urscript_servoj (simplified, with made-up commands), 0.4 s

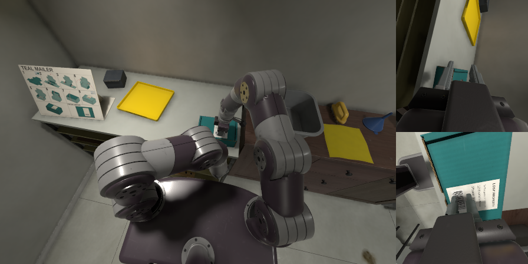R joints -19 48 12 94 6 24 -76, 465 -43 938, 2 5 -100, 100 -1 2, 22. L joints -56 15 85 69 98 -67 61, 377 83 976, 72 55 -41, 49 0 87, 40. Torso joints 811. Base. Head 9 59. Camera 7 10 1672, 51 8 -86, 15 -99 0
right: servoj([-0.3252, 0.8402, 0.2113, 1.6375, 0.1025, 0.4201, -1.3319])
right: rq_move(195)
left: servoj([-0.9742, 0.2542, 1.4851, 1.2100, 1.7118, -1.1622, 1.0604])
left: rq_move(146)
set_torso([0.811])
set_base([0.000, 0.000, 0.0000])
set_head([0.1518, 1.0282])

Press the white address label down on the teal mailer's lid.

right: servoj([-0.3099, 0.8016, 0.2043, 1.6542, 0.1379, 0.4574, -1.3858])
right: rq_move(194)
left: servoj([-0.9745, 0.2552, 1.4840, 1.2091, 1.7124, -1.1626, 1.0595])
set_base([0.000, 0.000, -0.0002])
